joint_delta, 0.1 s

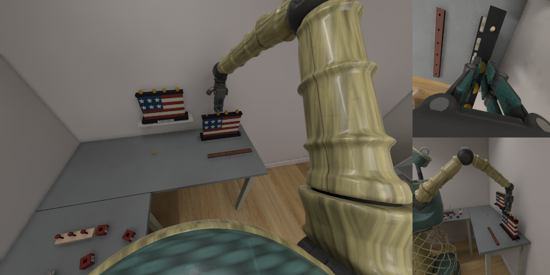R joints 131 13 14 80 -23 -55 -75, 876 -251 243, -1 0 -100, 100 -3 -1, 12. Torso joints 674. Base. Head -12 44. Camera 131 -17 726, 71 -15 -69, -20 -98 0

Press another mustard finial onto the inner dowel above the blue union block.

R500500500500500500500489 B500500500
